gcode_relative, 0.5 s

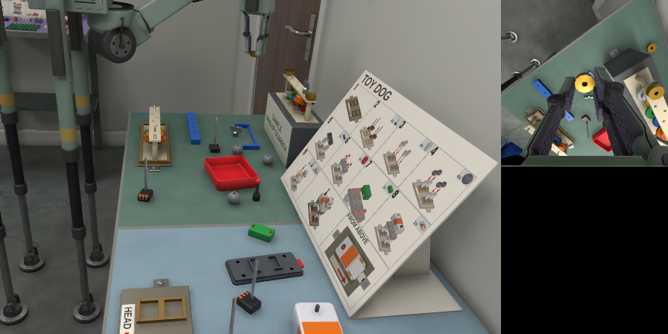R 623 -193 215, 4 -2 -100, 84 -55 4, 24. Base. Camera 366 -1424 497, 20 86 -46, 98 -17 10

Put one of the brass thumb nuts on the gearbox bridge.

G91 G1 X-110.0 Y-59.3 Z-23.5 A-0.1 B0.0 C-19.8 S0.0
